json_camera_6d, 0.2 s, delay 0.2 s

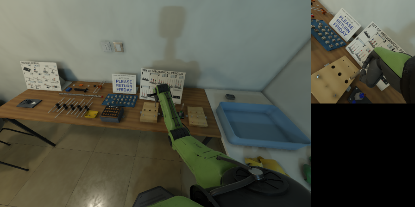R 3 -32 823, -1 64 77, -19 -75 63, 0, tips 17 37 106, 19 54 108, 7 44 66, -10 41 58. Base. Head -17 45. Camera 737, 0 -70 -71
{"arm": {"position": [0.003, -0.032, 0.823], "rotation": [-0.982, 0.138, -0.130, -0.189, -0.754, 0.629], "gripper": 0.000, "thumb": [0.017, 0.037, 0.106], "index": [0.019, 0.054, 0.108], "middle": [0.007, 0.044, 0.066], "ring": [-0.010, 0.041, 0.058]}, "base": [0.000, 0.000, 0.000], "head": [-0.293, 0.791]}

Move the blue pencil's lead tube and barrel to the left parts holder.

{"arm": {"position": [0.000, -0.013, 0.843], "rotation": [-0.981, 0.135, -0.139, -0.193, -0.756, 0.626], "gripper": 0.000, "thumb": [0.018, 0.039, 0.105], "index": [0.019, 0.051, 0.106], "middle": [0.006, 0.044, 0.067], "ring": [-0.010, 0.041, 0.059]}, "base": [0.000, 0.000, 0.000], "head": [-0.293, 0.791]}
